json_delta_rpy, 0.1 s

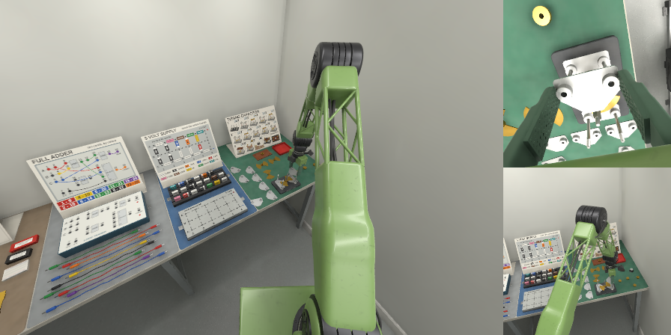R 850 -93 103, 0 0 -100, -89 -45 0, 68. Base. Head -1 44. Camera 22 193 919, 72 -1 -69, -2 -100 0

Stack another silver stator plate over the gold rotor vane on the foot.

{"arm": {"position": {"x": 0.0, "y": 0.0, "z": -9.6}, "grip": 0.56}}
